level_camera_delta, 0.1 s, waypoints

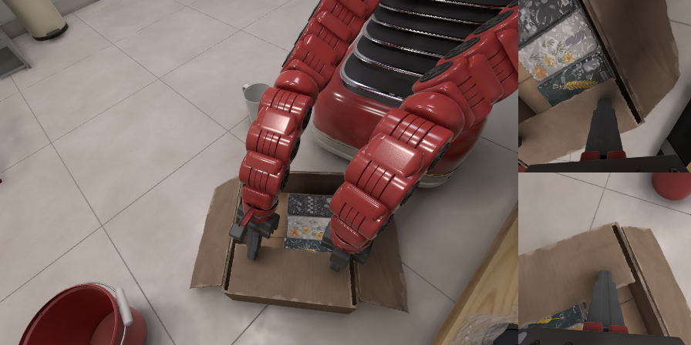R -85 593 179, -22 91 -34, -83 1 55, 0. L 99 595 148, -5 99 -10, 87 0 -50, 0. Camera 730, -10 82 56, 99 12 0

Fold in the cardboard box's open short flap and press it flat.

R497491507501500500500 L499509500500500501500
